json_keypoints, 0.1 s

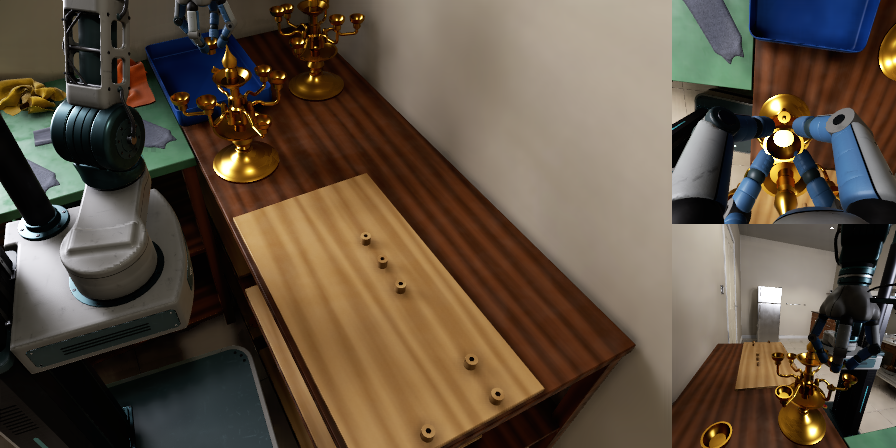R 337 500 293, 0 -1 -100, 85 -53 0, 35, tips 0 -27 156, 26 0 157, 0 28 157, -28 0 157. Base. Camera 223 -656 853, 24 65 -72, 94 -35 -1
{"arm": {"points": [336.7, 500.6, 412.9, 313.3, 514.3, 292.7, 360.3, 485.2, 293.0], "thumb": [0.0, -26.7, 156.1], "index": [26.1, 0.0, 157.3], "middle": [0.0, 27.6, 156.6], "ring": [-28.0, 0.0, 156.9]}, "base": [0.0, 0.0, 0.000]}

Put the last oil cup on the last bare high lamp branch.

{"arm": {"points": [337.2, 499.6, 399.0, 320.4, 510.1, 279.0, 355.0, 488.6, 279.1], "thumb": [0.0, 2.8, 138.8], "index": [-19.0, 2.0, 125.3], "middle": [0.0, -14.7, 127.1], "ring": [15.9, 2.0, 126.9]}}
